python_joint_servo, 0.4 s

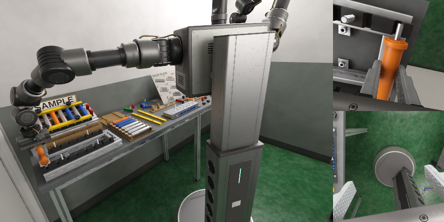R joints 170 34 -146 144 -44 37 -138, 316 -283 423, 0 0 -100, -62 -78 0, 110. L joints 84 104 -123 60 -52 20 81, 107 839 86, 6 3 -100, -48 88 0, 24. Torso joints 806. Base. Camera -653 419 525, 90 -21 -38, -26 -96 -7
right.servo_j([2.962, 0.589, -2.548, 2.512, -0.770, 0.654, -2.410])
right.gripper.move(0.110)
left.servo_j([1.470, 1.815, -2.153, 1.049, -0.905, 0.354, 1.422])
left.gripper.move(0.024)
torso.move(0.806)
base.move(0.000, 0.000, 0.000)

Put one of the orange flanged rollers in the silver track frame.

left.servo_j([1.486, 1.805, -2.200, 1.046, -0.873, 0.363, 1.439])
left.gripper.move(0.014)
